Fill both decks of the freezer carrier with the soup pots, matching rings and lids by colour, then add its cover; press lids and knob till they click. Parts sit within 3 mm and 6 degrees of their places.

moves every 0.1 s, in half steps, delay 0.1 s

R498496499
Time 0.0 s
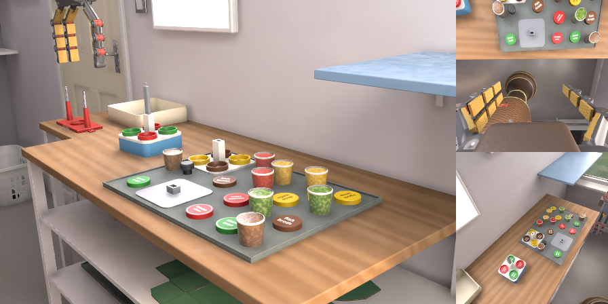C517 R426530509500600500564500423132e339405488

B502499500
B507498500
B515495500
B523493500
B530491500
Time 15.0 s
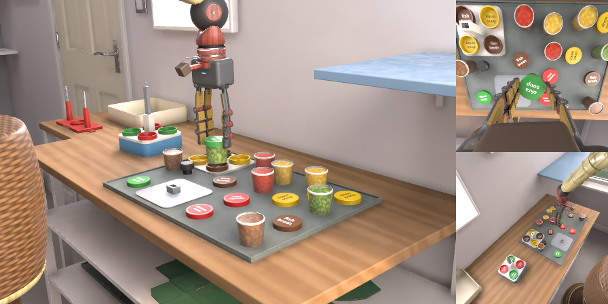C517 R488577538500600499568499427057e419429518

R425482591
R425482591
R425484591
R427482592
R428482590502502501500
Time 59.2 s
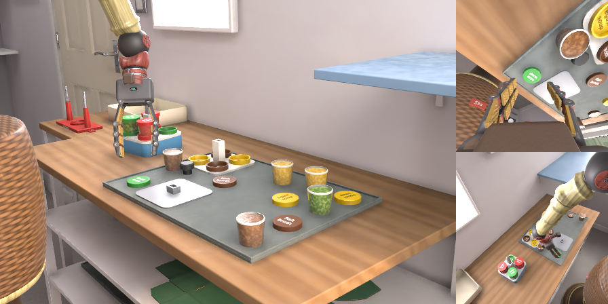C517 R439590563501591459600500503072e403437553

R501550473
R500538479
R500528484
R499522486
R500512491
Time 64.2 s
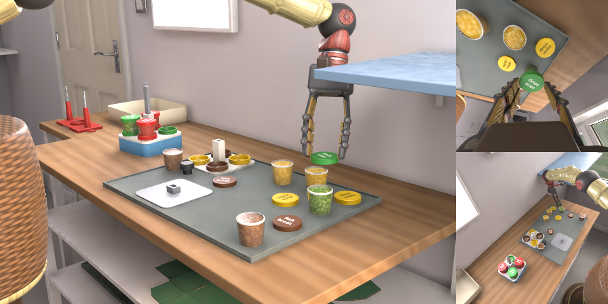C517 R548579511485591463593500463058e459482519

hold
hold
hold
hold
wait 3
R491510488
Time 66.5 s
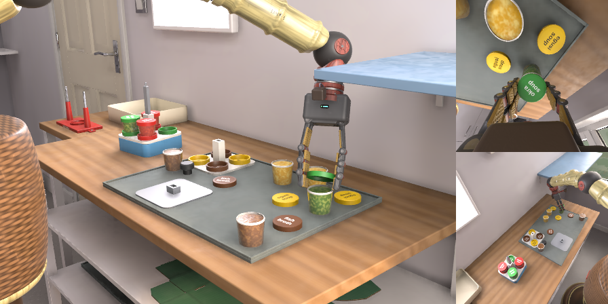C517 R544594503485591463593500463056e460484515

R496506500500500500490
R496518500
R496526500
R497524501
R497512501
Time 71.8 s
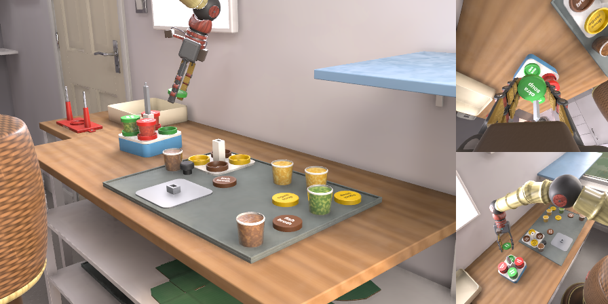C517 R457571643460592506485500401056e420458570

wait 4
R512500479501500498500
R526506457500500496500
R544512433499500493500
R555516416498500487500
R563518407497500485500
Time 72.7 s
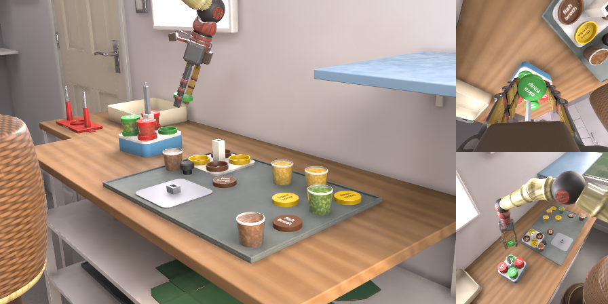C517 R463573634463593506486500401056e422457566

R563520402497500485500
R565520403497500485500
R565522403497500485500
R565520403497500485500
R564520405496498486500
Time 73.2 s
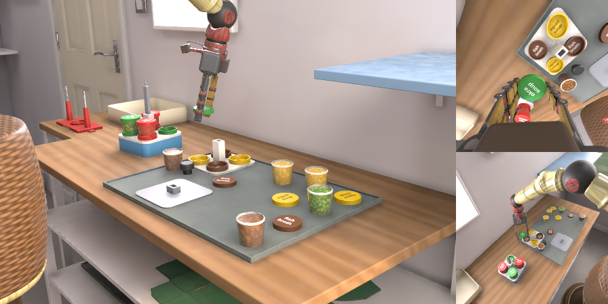C517 R479579610475597504485501401056e426452555

R557516413498500487500
R549514427497500489500
R535510444499500490500
R523506462
R512502479498500495500
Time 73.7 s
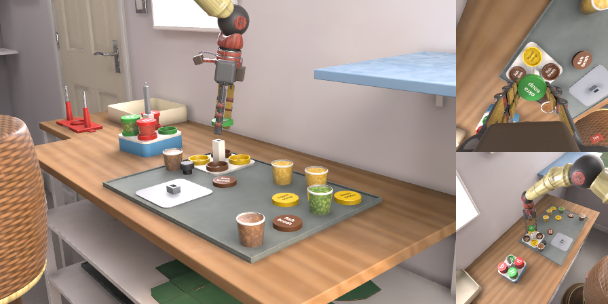C517 R492584591484599503486501401056e431451546

hold
hold
hold
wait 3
R497496501
hold
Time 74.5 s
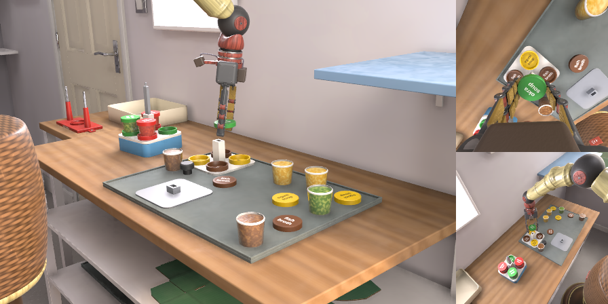C517 R493584590486599502486500401056e431451545

hold
hold
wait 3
R488508500
R480522503
R473538503
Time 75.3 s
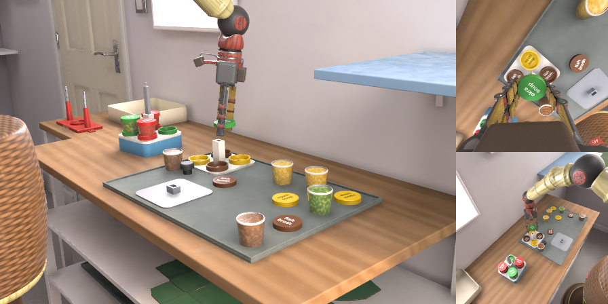C517 R493585590486599502486500401056e431451546

R473542503
R481538501
R491528500
R498520499
R497518496
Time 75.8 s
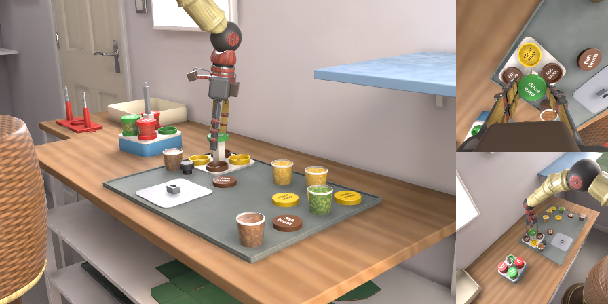C517 R488594591486599502486500401056e431455548

R499510497
hold
hold
R498500499500500500514
hold
hold
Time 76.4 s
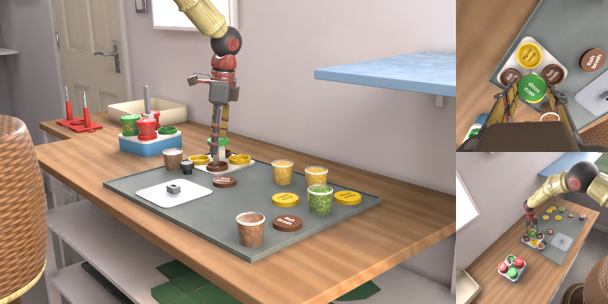C517 R488597591486599502486500401056e432457548

hold
hold
hold
hold
R497496496
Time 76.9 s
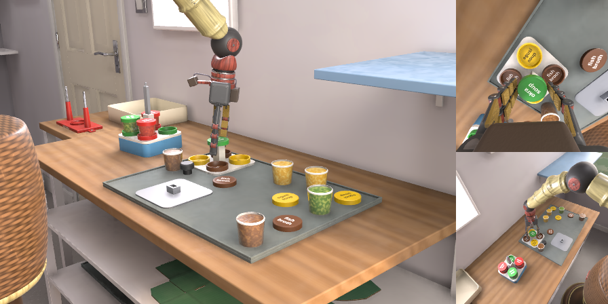C517 R488597591486599502486500401070e432457549

R497486496
R499466497
R502436496
R503410490
R512398474
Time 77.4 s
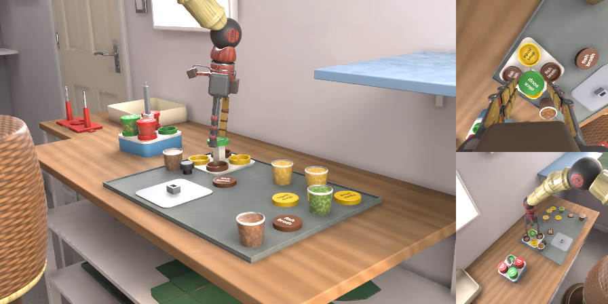C517 R488589591486599502486500401070e430453547

R524404452
R539430430498500499500
R552458414499500493500
R557484404498500487500
R558498399496500486500
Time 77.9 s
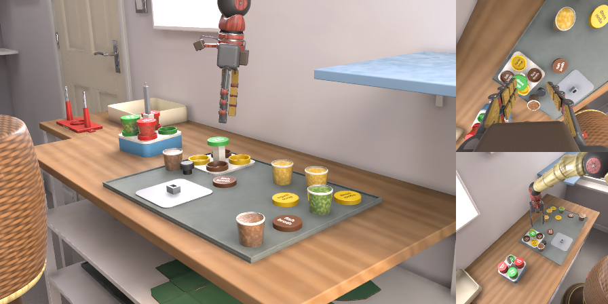C517 R497572576489599502486501401070e427441537

R558504399497500485500
R558510399497500485500
R556510398495500484500
R557508401495500484500
R557508401496500482500
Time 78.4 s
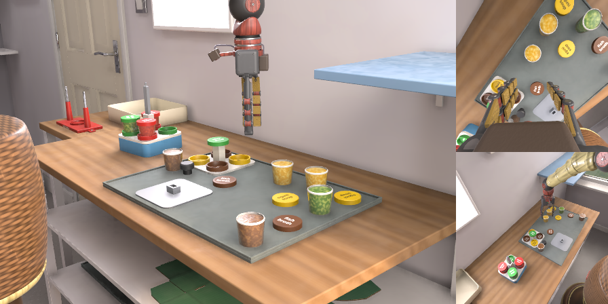C517 R512574550501600500486500401070e430440525

R557508401498500483500
R556508403497500485500
R556508403495500484500
R556510403496500482500
R556508403496500482500
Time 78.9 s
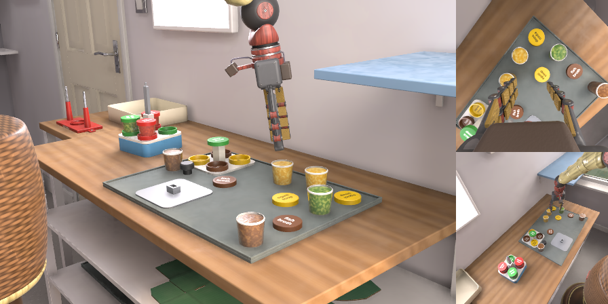C517 R527577526515599498486500401070e434442514

R553506408497500485500
R546506420496500486500
R537504436498500487500
R527500455499500490500
R514498474
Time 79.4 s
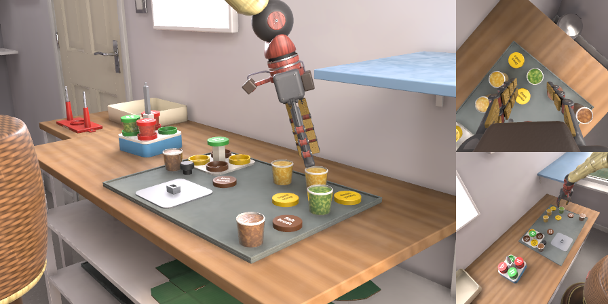C517 R539579505526597497486501401070e438446504

R504498489
hold
hold
hold
hold
hold
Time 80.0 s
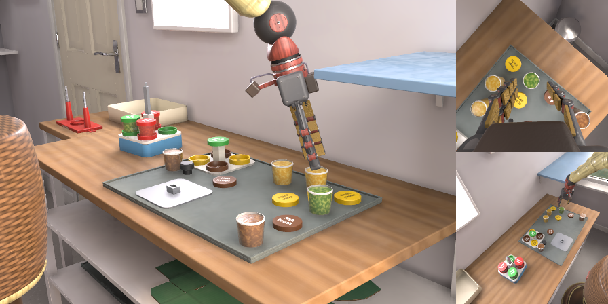C517 R540580503527596497486500401070e439447502

R495496502
hold
hold
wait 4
R501510503
R507528504
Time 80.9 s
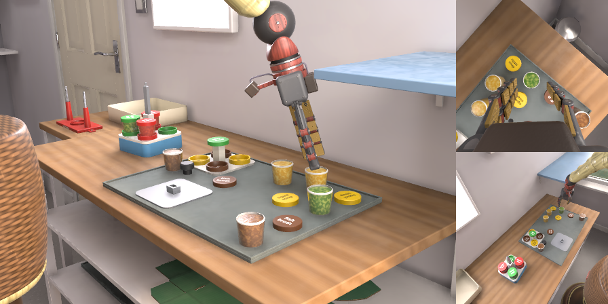C517 R540580503527596497486500401070e439447502

R511548504
R515554501
R510548499
R508536498499500497500
R505526498
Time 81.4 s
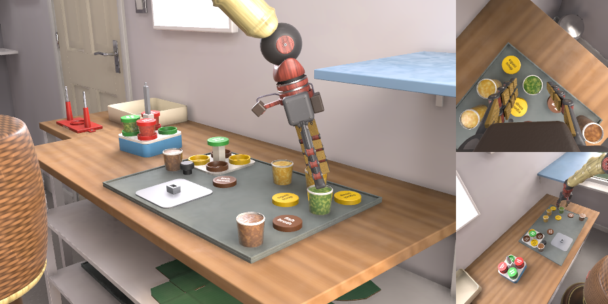C517 R544591504526596497486500401070e445455503

R503520499
R500510500
hold
hold
hold
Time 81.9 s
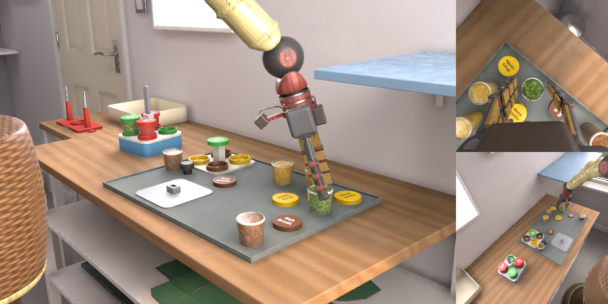C517 R545596503527596496486500401070e447459503

hold
R498496499500500500480
hold
hold
hold
hold
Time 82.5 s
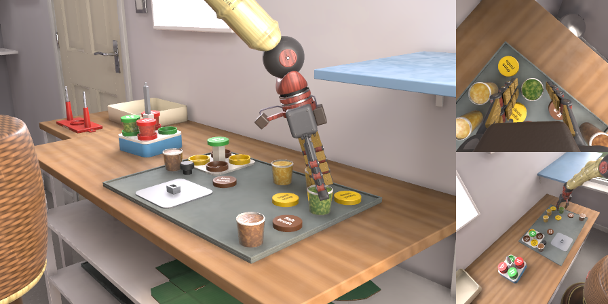C517 R545596503527596496486500401063e447459503

hold
hold
hold
R496486503
R493468505
R483448518
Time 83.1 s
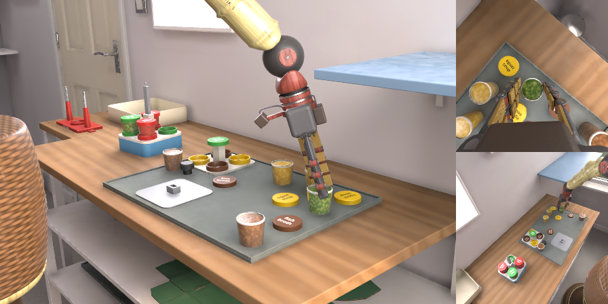C517 R545595503527596496486500401052e447459503

R464438540500498500500
R446440561500490500500
R434448574500478500500
R431456581500470500500
R430462582500468500500
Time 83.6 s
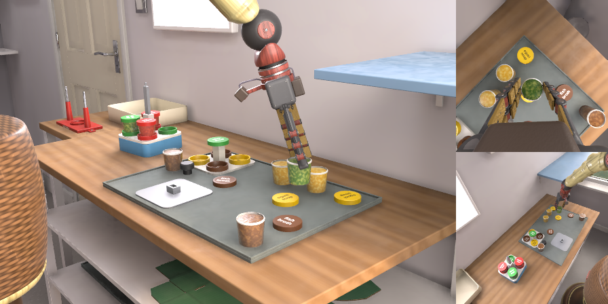C517 R534582516528596499496500400052e437446508

R431470583499468502500
R433476589501468503500
R439484594502466501500
R444498597502466501500
R453518598500466500500
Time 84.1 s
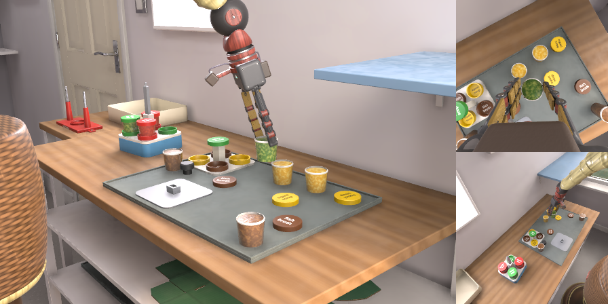C517 R518577538527596507524500403052e426436516

R466532600500468500500
R477542592502470501500
R487542577502474501500
R492538557502478501500
R494528540500484500500
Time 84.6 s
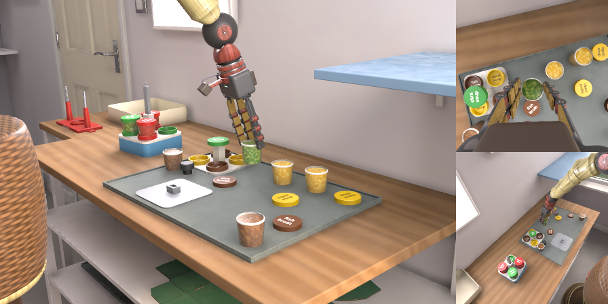C517 R511586561524596513547500412052e427441526

R496514523501490498500
R499504511
hold
hold
hold
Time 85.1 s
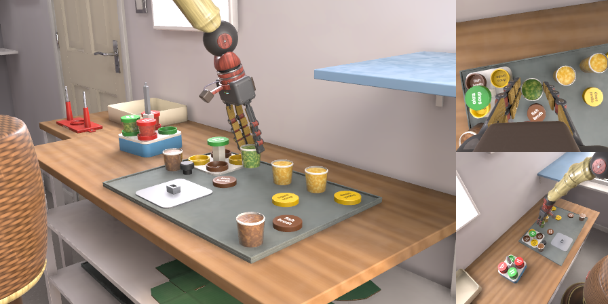C517 R511590565524596515553500415052e429445529

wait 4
R498512499
R496526498
R496534498
R498524499500500500500
hold
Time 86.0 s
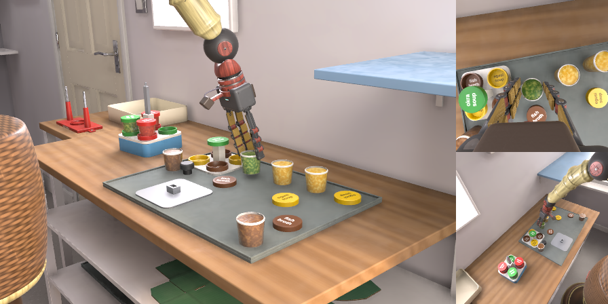C517 R511595565524596515553500415052e431448530

R496500498
hold
hold
R497500501500500500519
hold
hold
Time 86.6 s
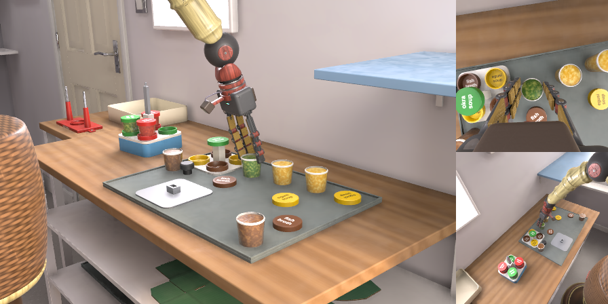C517 R511596565524596515553500415052e432449530

hold
hold
hold
R496494498
hold
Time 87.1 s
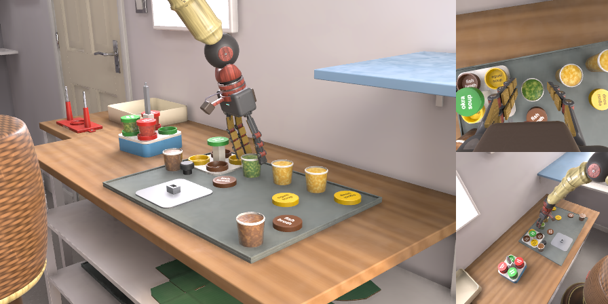C517 R511597565524596515553500415071e432449530

R497484501
R496464503
R489438512
R474420527
R464420540498506504500
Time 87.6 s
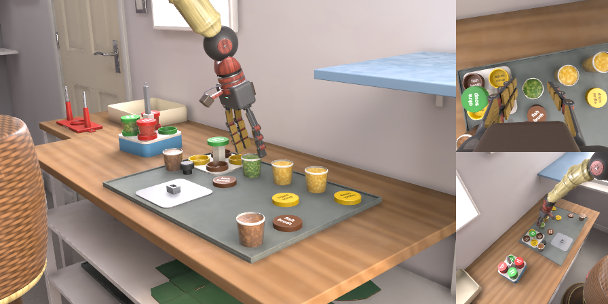C517 R511591566524596515553500415071e429445529

R461440542495520509500
R462462545494530515500
R463476546493534517500
R462482545493534517500
R460484544495534518500
